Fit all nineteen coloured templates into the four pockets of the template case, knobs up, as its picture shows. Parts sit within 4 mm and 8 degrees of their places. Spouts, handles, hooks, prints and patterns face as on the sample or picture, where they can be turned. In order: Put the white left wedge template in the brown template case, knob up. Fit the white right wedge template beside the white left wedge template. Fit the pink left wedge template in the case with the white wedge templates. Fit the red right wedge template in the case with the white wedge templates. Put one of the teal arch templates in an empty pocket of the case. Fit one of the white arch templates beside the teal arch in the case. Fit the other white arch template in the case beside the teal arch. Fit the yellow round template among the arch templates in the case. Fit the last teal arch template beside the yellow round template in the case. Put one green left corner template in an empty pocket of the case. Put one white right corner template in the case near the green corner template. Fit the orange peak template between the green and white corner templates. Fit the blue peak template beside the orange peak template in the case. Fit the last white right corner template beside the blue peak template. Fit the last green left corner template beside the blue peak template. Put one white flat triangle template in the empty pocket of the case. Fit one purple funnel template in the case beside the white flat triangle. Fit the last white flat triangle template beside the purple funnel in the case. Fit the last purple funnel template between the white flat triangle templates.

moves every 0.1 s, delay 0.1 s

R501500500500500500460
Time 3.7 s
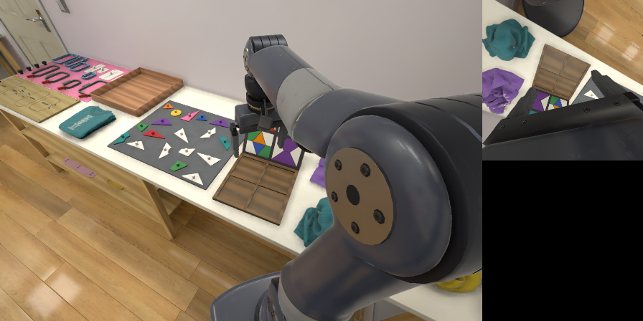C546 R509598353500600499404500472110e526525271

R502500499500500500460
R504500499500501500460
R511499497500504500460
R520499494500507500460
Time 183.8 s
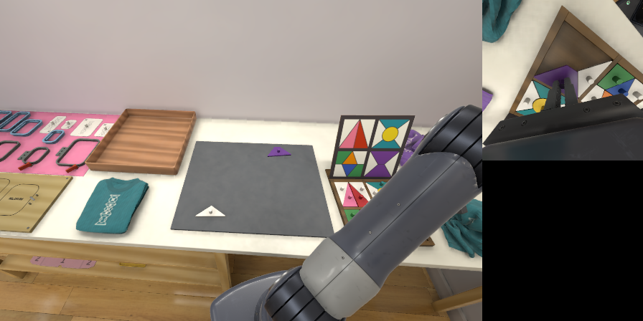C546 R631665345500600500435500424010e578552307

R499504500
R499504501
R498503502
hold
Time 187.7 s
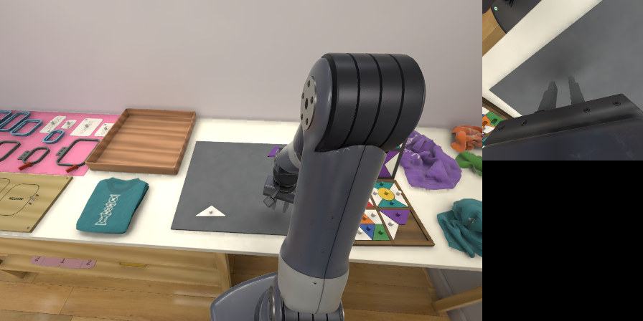C546 R526661347501600500407501538025e526531301

R447501501501518501500
R447500502500518501500
R448500502500518501500
R448501502500518502500
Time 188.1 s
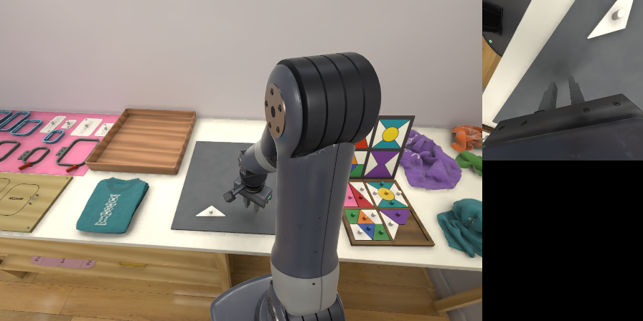C546 R501661347501600500423501564025e514532303

R448501502500517502500
R451500501500516501500
R458500501500514501500
R469500501500511501500
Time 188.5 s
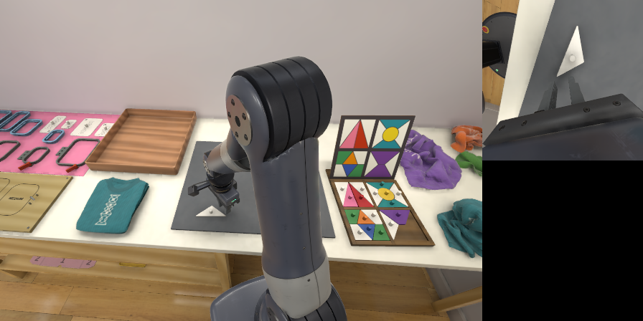C546 R481661347501600500440500580025e506534304

R481500501500507501500
R491500501500503501500
hold
R500499500
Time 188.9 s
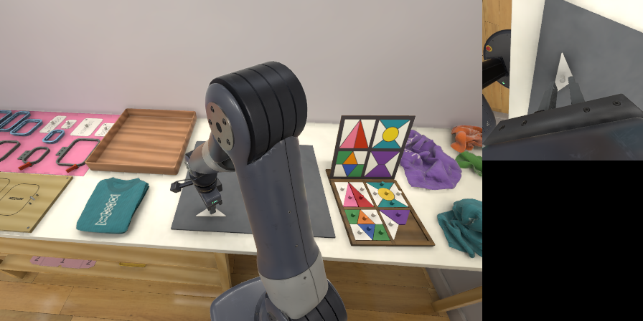C546 R472662348500600500449500586025e502536305

hold
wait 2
R501503500
R502510499
R502514499
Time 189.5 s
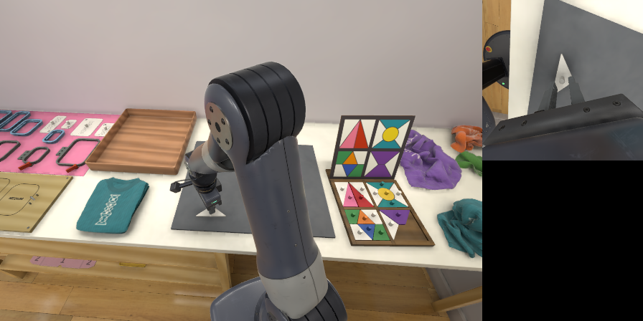C546 R472664348500600500449500586025e501537306

R502513499
R501509500
hold
hold
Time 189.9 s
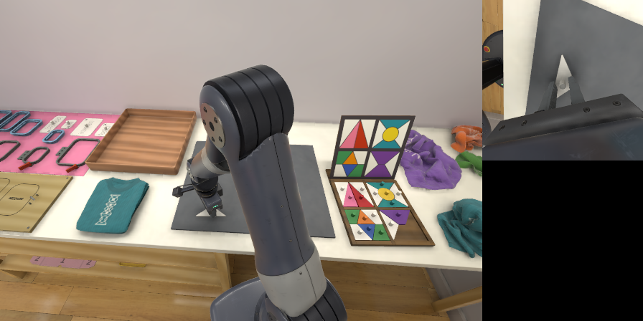C547 R472668347500600500449500586025e499539309

hold
R501500499500500500475
hold
hold
hold
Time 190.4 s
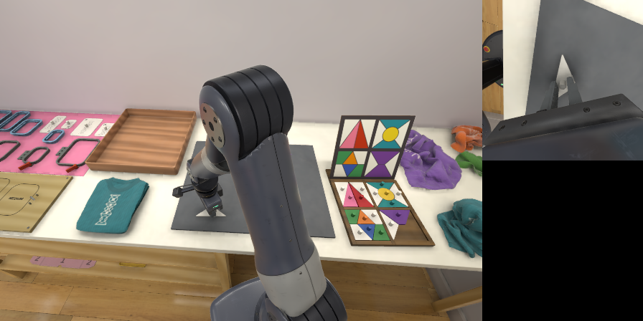C546 R472668347500600500449500586015e499539309

hold
hold
R501496500
R501491500
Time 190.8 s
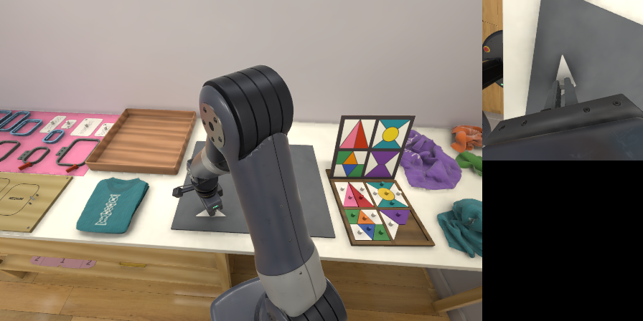C547 R472667347500600500449500586010e499538308

R503486500
R508481499500499500500
R519480498500495500500
R532483497500492500500
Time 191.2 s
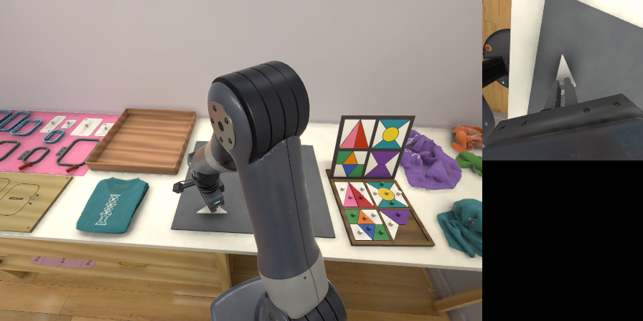C546 R476660347500600500446500584010e505535303

R543489497500489500500
R549496497500487499500
R553499497500486499500
R554500496500486499500
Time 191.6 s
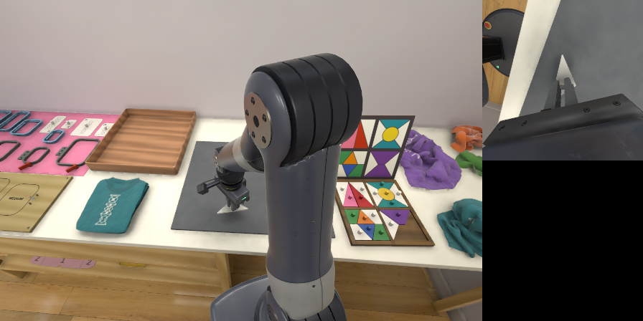C546 R496657346499600500432500573010e515531299

R555500496500486499500
R553500497500486499500
R554500497500486499500
R554500496500486499500
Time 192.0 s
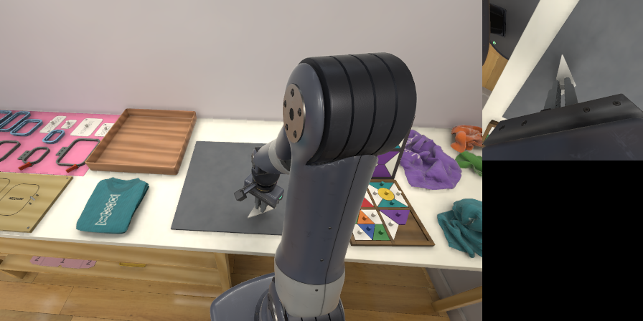C546 R520657344499600500418499557010e524529296

R553500496500486499500
R554500496500486499500
R554500497500486498500
R554500497500486498500
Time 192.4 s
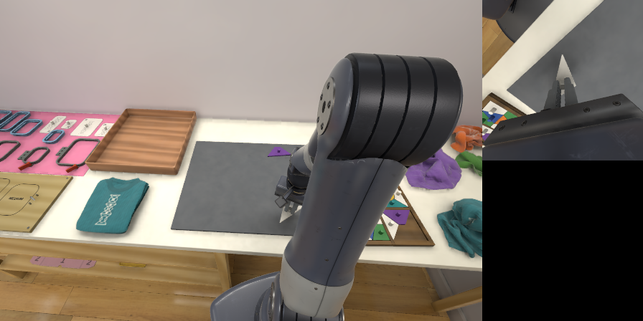C546 R543657343499600500407499538010e532529296

R554500497500486499500
R554500496500486499500
R553500496500486499500
R555500497499485499500
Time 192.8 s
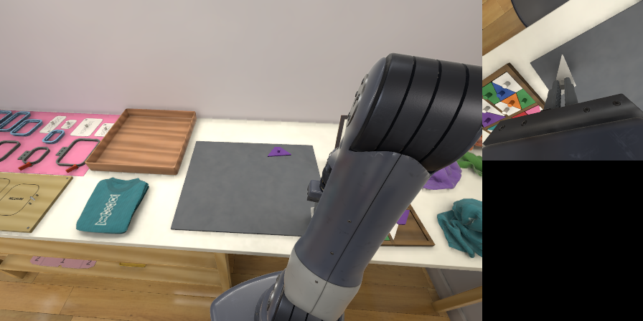C546 R563657341499600500402499520010e539530296

R554500497499486499500
R554500497500486499500
R554500497500486499500
R554500496500486499500
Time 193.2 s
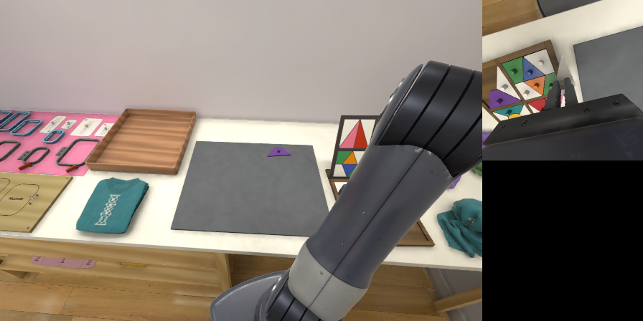C546 R586657340499600500400499499010e550533299

R554500496500486499500
R553500497499486499500
R552500497499486499500
R552500496500486499500
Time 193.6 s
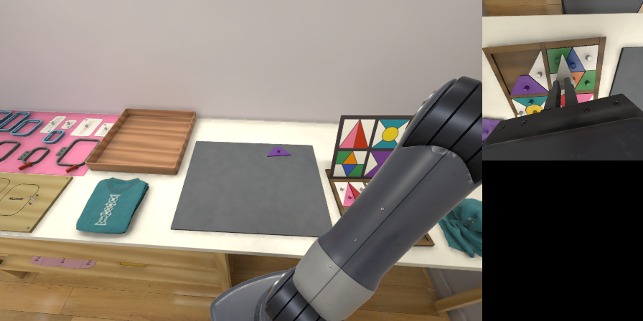C546 R613658338499600500403499474010e565540301

R552499496500486499500
R551499497500487499500
R545502497500488500500
R534506497500491500500
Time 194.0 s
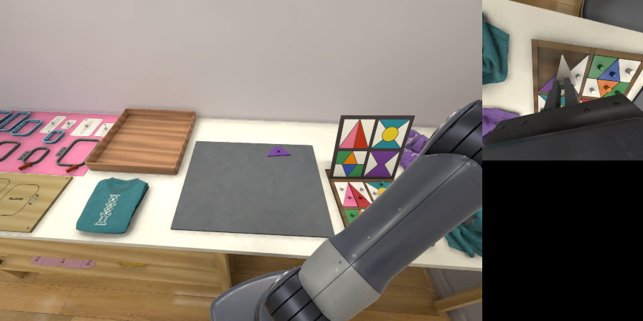C546 R635658337499600500411499455010e577548302

R522509498500494499500
R510512500
R503513500
R500511500
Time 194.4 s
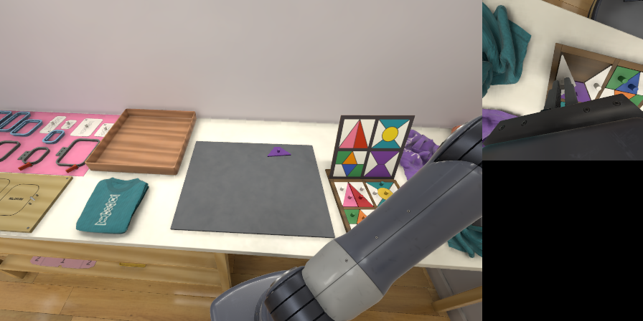C546 R641662337500600500413500451010e582552302

R499506500
hold
hold
hold
hold
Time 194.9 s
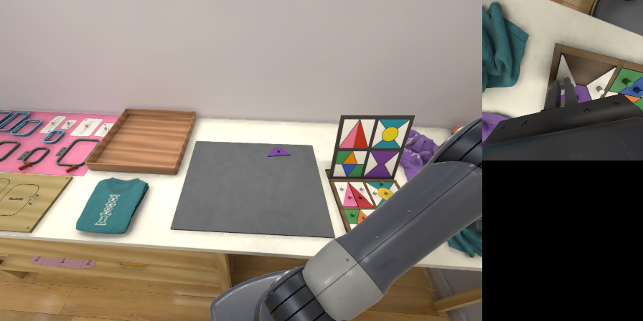C546 R641665337500600500413500451010e583554303

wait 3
R499501500500499500500
R499502500500498500500
R499503500
R499504500
R500504501
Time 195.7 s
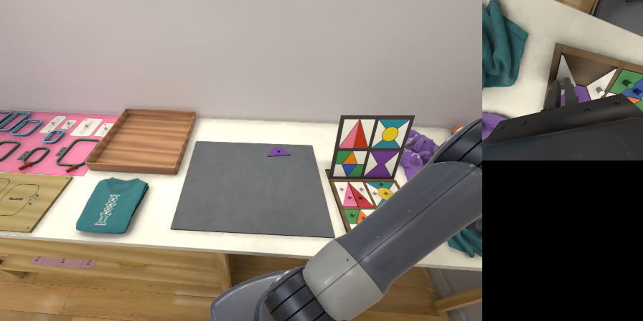C546 R641666337500600500414500449010e584555304

R501503502
R501501502
R500501501
hold
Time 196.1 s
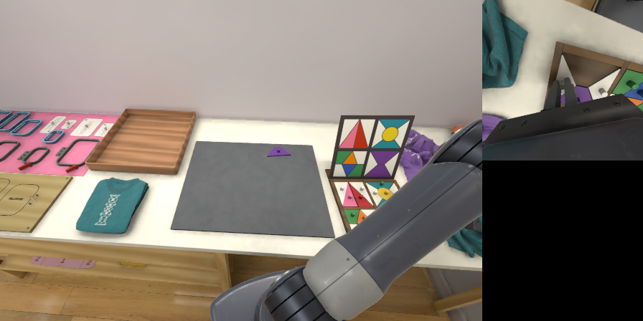C546 R641667337500600500414500449010e584556304

hold
hold
R500500500500500500515
hold
hold
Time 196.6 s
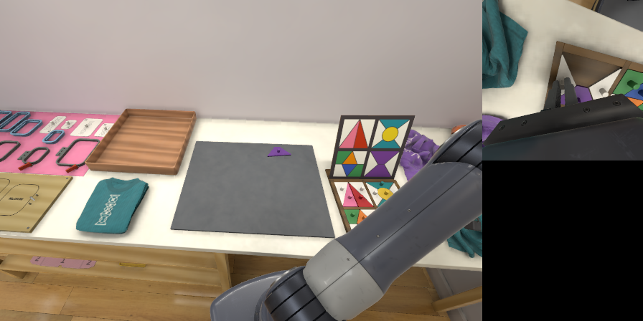C546 R641668337500600500414500449012e585556304

R499499499
R499497499
R499493500
R496488501
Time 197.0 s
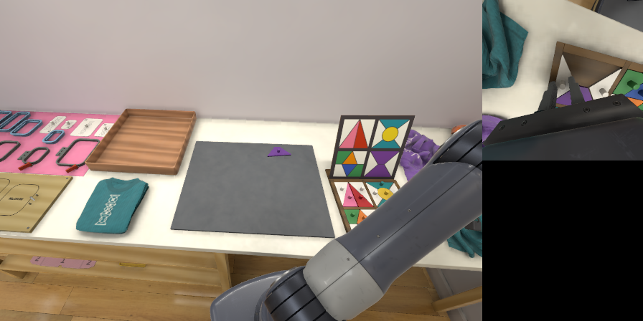C546 R641668337500600500414500449025e584556304

R492484502
R482484505
R470487509
R461492513
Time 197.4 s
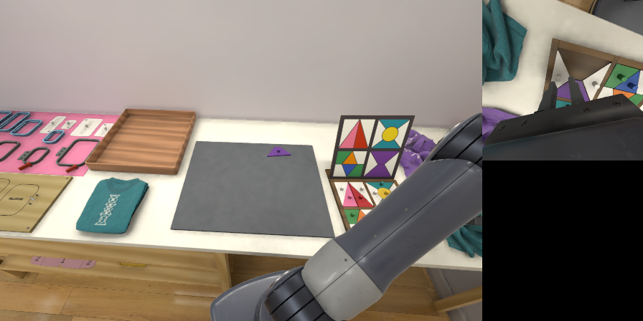C546 R637662339500600500414500449025e580551303

R455496517500501500500
R452499519
R451500521500501500500
R452500523
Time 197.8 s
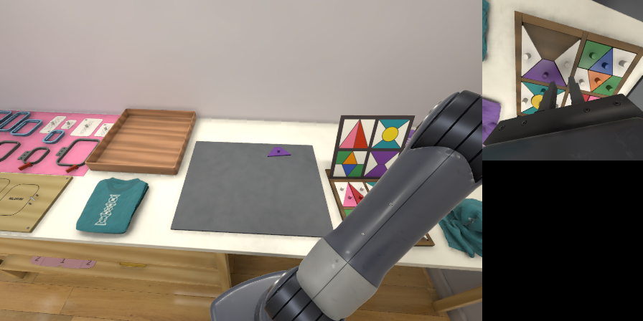C546 R619660346500600500413500450025e569545306

R454500524501501501500
R454500525501502501500
R454501528
R456501530
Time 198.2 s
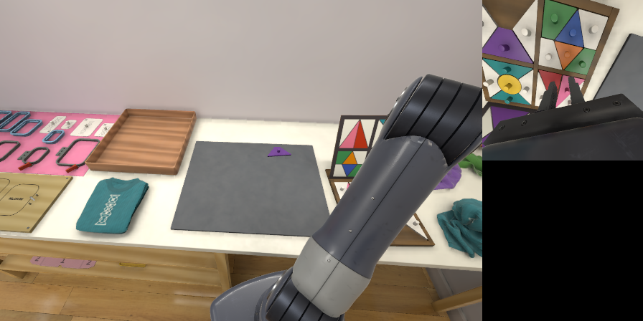C546 R595660358500600500412500452025e557541311

R458501530500501501500
R459500532
R460500534500501500500
R462501536501501500500
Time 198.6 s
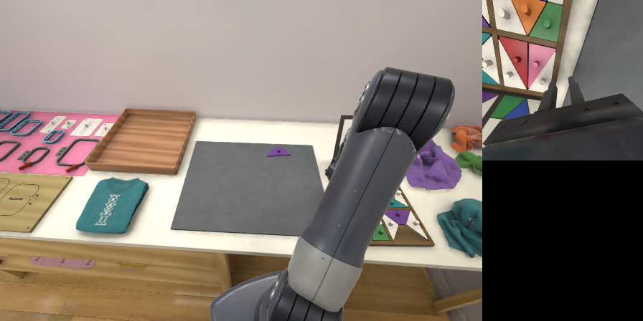C547 R577660372500600499412500453025e549543318

R463501537501501501500
R465500537500501501500
R466501539500501500500
R467501541501501500500
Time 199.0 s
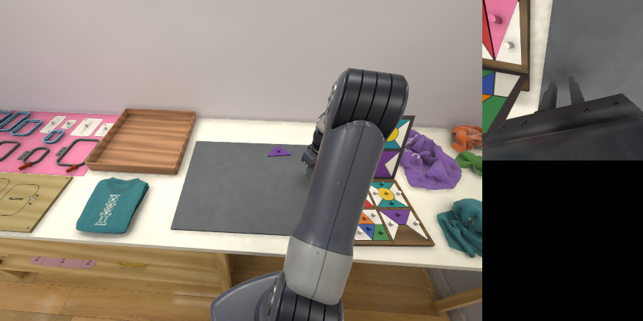C547 R563661386500600499411500455025e544546325

R469500542
R471500543500501501500
R472500544
R476500540501501500500
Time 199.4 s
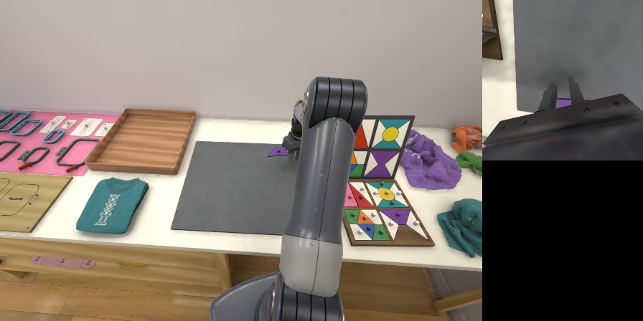C547 R549661405500600499410500456025e537555336

R480500536501501500500
R485500528501501500500
R491500516
R496500507
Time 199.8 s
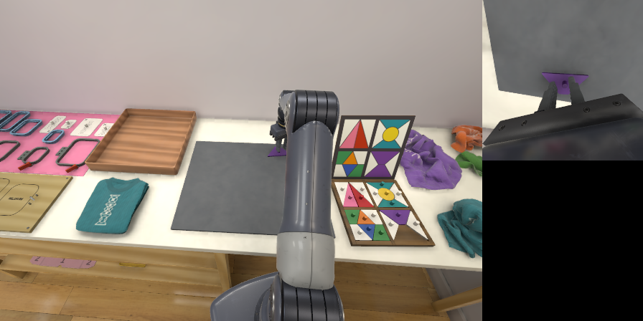C547 R540662421500600499410500457025e533565345

hold
R500499500
hold
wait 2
R501503499
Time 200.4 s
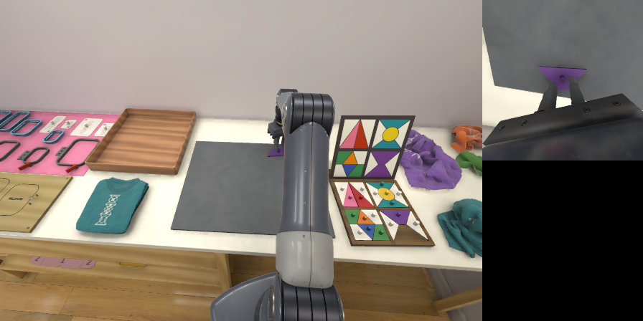C547 R538662423500600500410500457025e532567346

R501509499
R501513499
R500513499
R500509499
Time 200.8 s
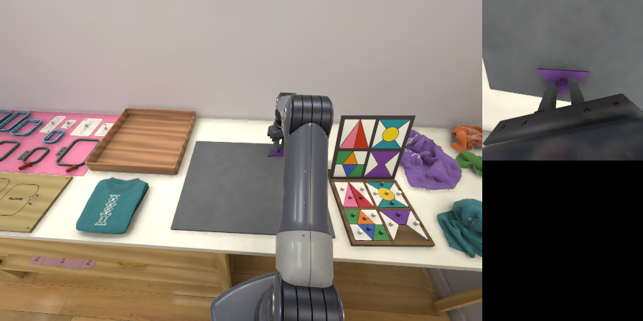C547 R539666423500600500410500457025e533569347

hold
hold
hold
R500499500500500500475
hold
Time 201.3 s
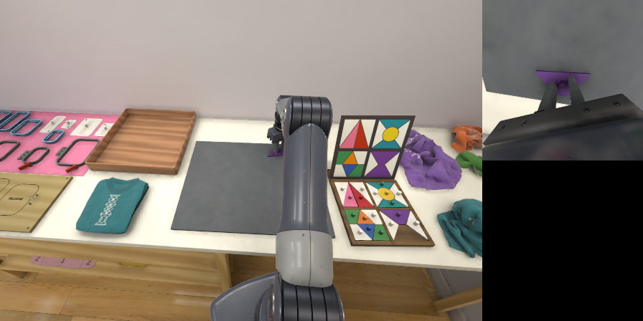C547 R539668423500600500410500457023e533570348

hold
hold
hold
hold
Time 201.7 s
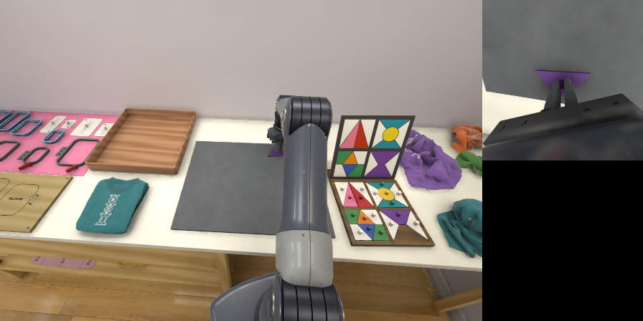C547 R538668423500600500410500457010e533570348

R500497499
R500492499
R502485496
R504480492
R510479484500501500500
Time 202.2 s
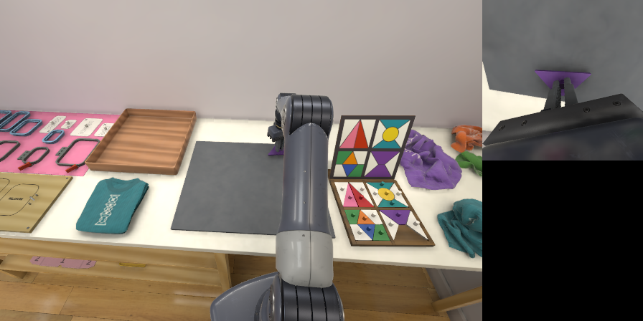C547 R539665422500600500410500457010e533568347

R517483474
R523489465
R527495460500501500500
R530498456
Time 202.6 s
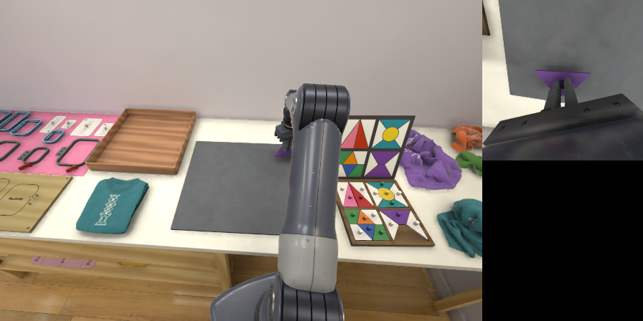C547 R546658412500600500409500458010e536558339

R531500457499501500500
R532500457
R533499458500501500500
R534499459500501500500
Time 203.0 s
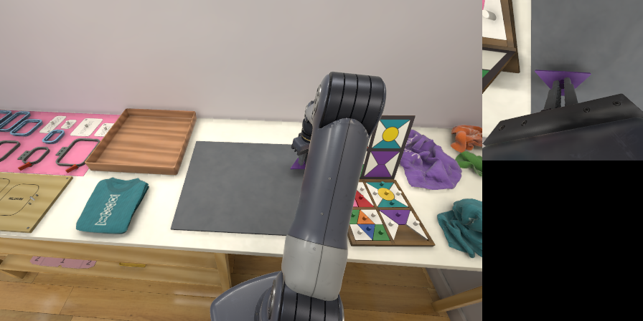C547 R559658394500600500409500459010e542548328

R535499459500501500500
R535499460
R536499461499502499500
R536500462
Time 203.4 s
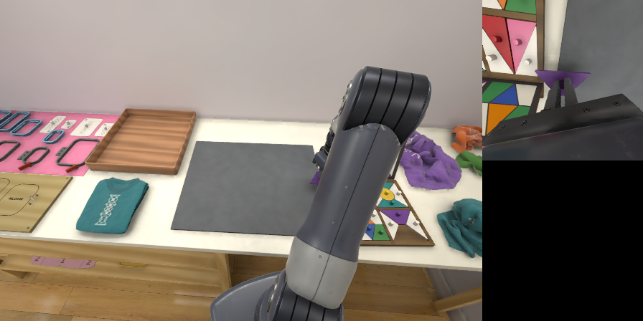C547 R574658376499600501408500461010e548542318

R538500462
R538500463500501500500
R539499464
R539499466499501499500
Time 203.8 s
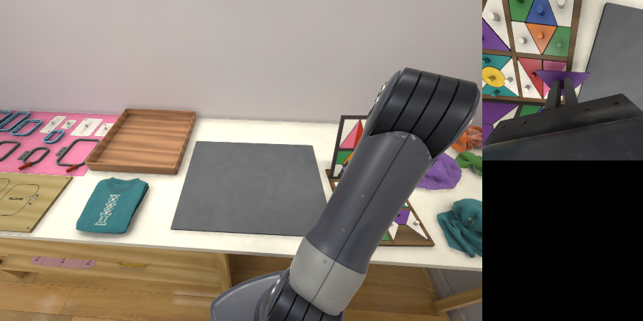C546 R593658358499600500407499463010e557540308

R540499466499501499500
R540500466500501500500
R541500467500501500500
R542500468
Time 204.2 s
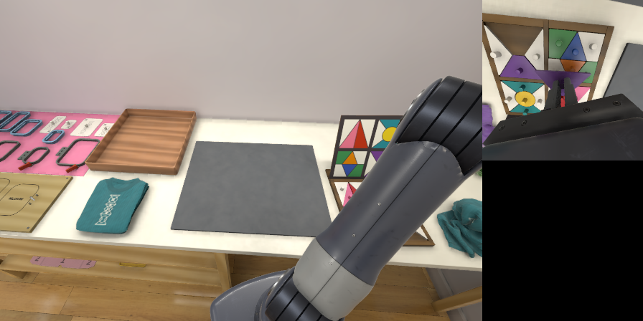C546 R609658345499600500407499464010e563540303

R542499470499501499500
R536501474500502499500
R527505480
R517509487
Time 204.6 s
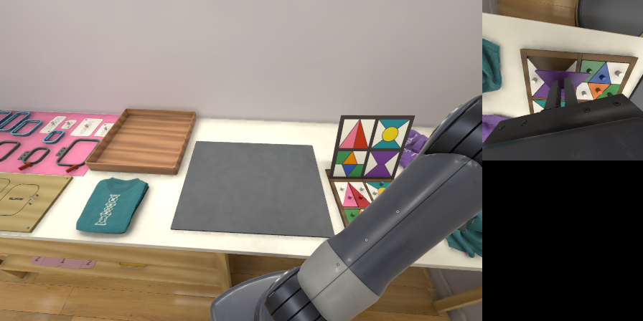C546 R626658332500600500406500466010e572543298

R508512495
R503513498
R500510500
R499507500
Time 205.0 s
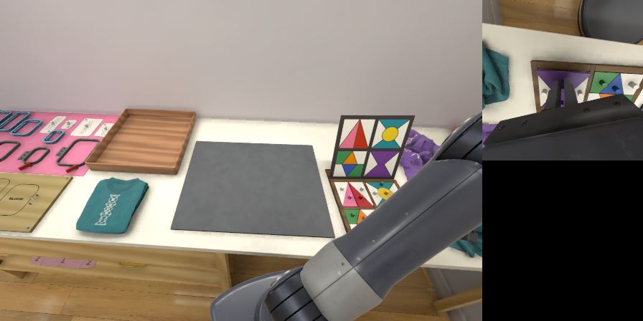C546 R632664328500600500406500466010e577547298

hold
hold
hold
hold
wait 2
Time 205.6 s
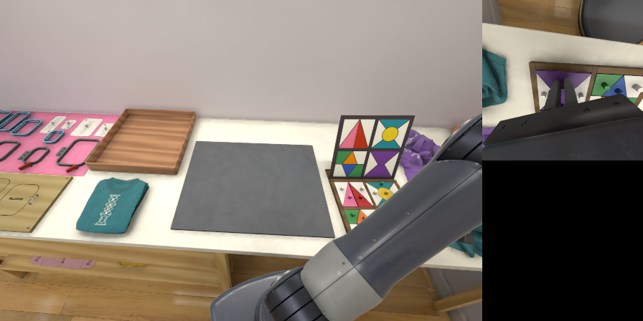C546 R631665328500600500406500466010e578547299

hold
R499500501
R499501502
R499501502
R499501501
R499502500
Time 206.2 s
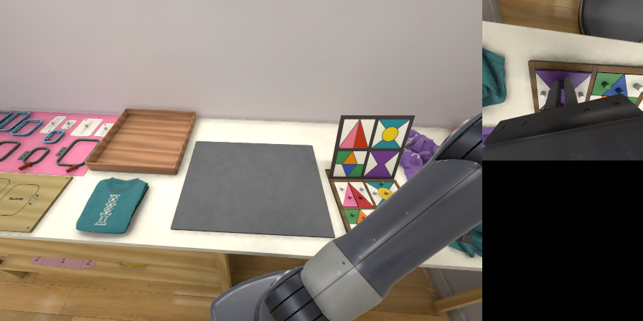C546 R631665329500600500406500466010e578548299

R499504500
R499504500
R499503500
hold
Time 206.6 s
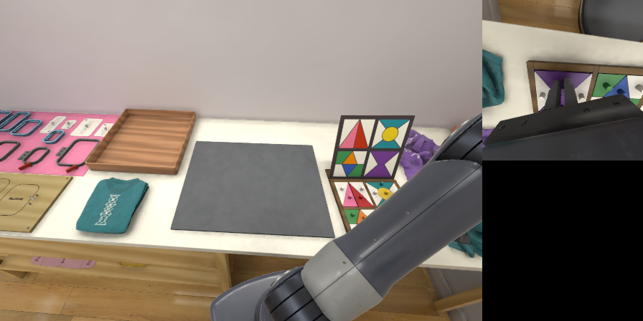C546 R631667329500600500406500466010e579548300

R500501500
hold
hold
hold
R499500499500500500540
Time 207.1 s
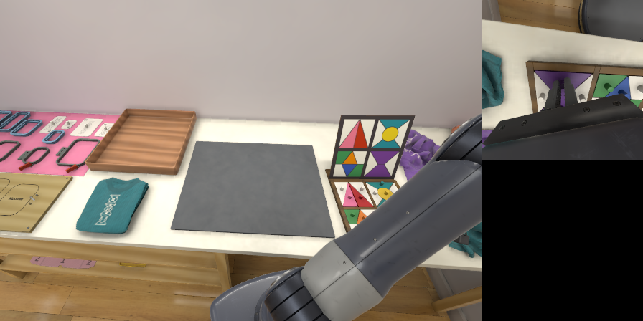C546 R631668329500600500406500466010e579549300

R499500499500500500540
R499499500500500500540
R499499500500500500535
hold
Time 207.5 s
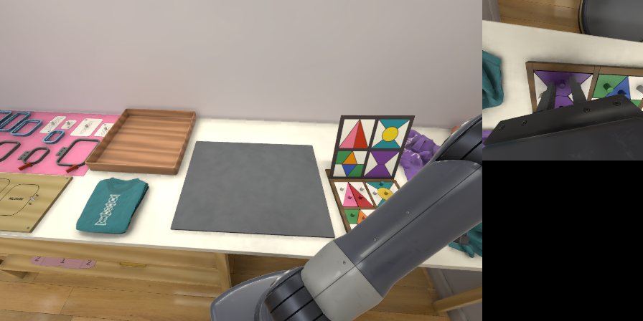C546 R631668329500600500406500466038e579549300

hold
hold
hold
R500497500
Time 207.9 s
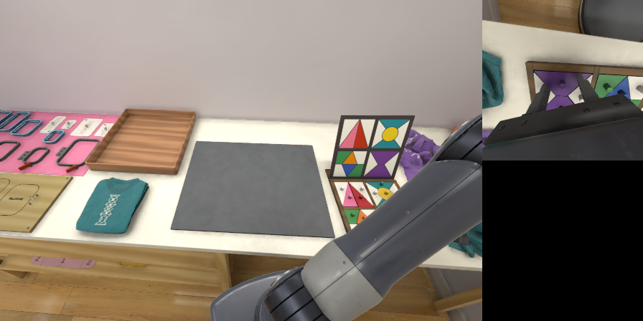C546 R631668329500600500406500466055e579549300

R500493500
R499487500
R499479500
R498472502
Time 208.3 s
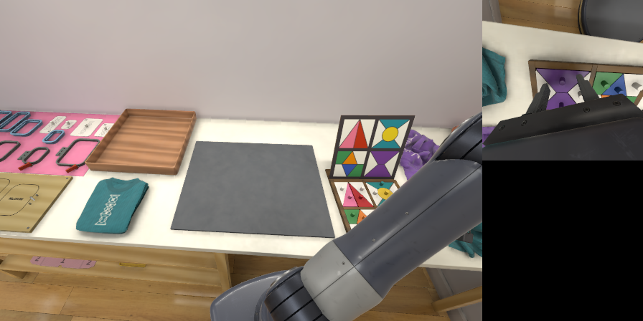C546 R631664329500600500406500466055e578547299

R495467504
R491464506
R488462508
R486462510
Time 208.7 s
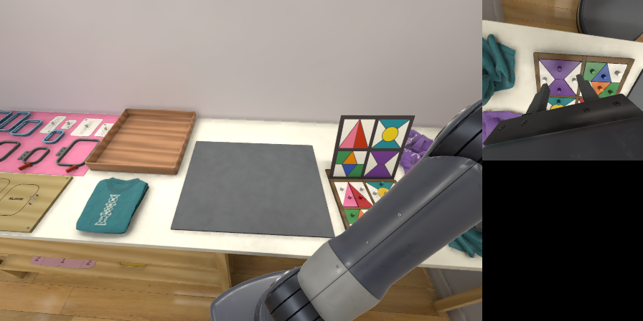C546 R628647332500600500406500466055e568540296

R484463512
R484466512
R486470511
R489476508
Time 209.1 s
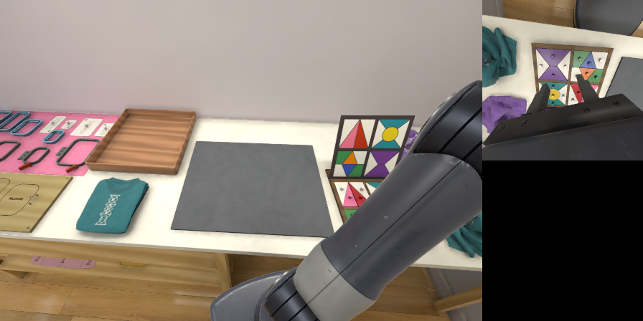C546 R622633336500600500406500466055e561536294

R492484505
R495491503
hold
hold
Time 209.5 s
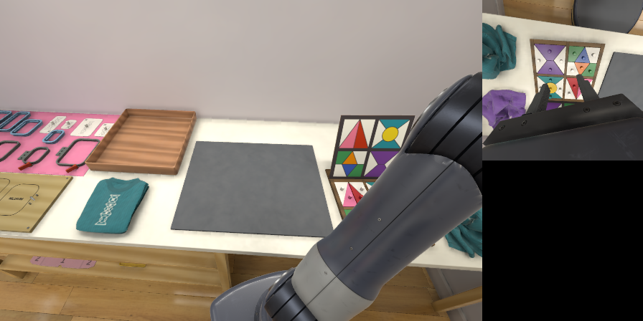C546 R619627339500600500406500466055e557534293

hold
hold
hold
hold
